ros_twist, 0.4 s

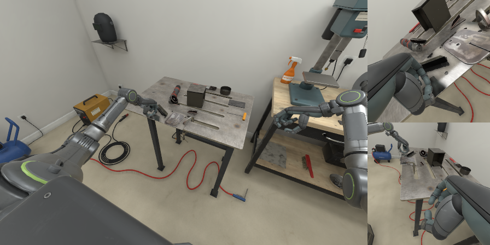R 768 -171 1028, -35 24 -91, 50 87 4, 6, tips 21 38 128, 21 74 129, 7 52 89, -12 48 79, -25 47 71. L 698 554 904, 4 -1 -100, -98 18 -4, 0, tips 20 -45 127, 22 -63 129, 8 -52 83, -12 -48 74, -25 -47 67. Head 26 42. Camera 133 39 1511, 66 33 -67, 44 -90 0

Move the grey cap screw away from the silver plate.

right_twist: {linear: {x: 0.000, y: 0.000, z: 0.000}, angular: {x: 0.00, y: 0.00, z: 0.00}}
right_gripper: {position: 0.006}
right_thumb: {thumb_x: 0.000, thumb_y: 0.000, thumb_z: 0.000}
right_index: {index_x: 0.000, index_y: 0.000, index_z: 0.000}
right_middle: {middle_x: 0.000, middle_y: 0.000, middle_z: 0.000}
right_ring: {ring_x: 0.000, ring_y: 0.000, ring_z: 0.000}
right_little: {little_x: 0.000, little_y: 0.000, little_z: 0.000}
left_twist: {linear: {x: 0.029, y: -0.029, z: 0.086}, angular: {x: -0.02, y: -0.01, z: 0.02}}
left_gripper: {position: 0.000}
left_thumb: {thumb_x: 0.000, thumb_y: 0.000, thumb_z: 0.000}
left_index: {index_x: 0.000, index_y: 0.000, index_z: 0.000}
left_middle: {middle_x: 0.000, middle_y: -0.003, middle_z: -0.007}
left_ring: {ring_x: -0.002, ring_y: -0.003, ring_z: -0.007}
left_little: {little_x: 0.000, little_y: -0.003, little_z: -0.004}
head: {pan: 0.00, tilt: 0.00}
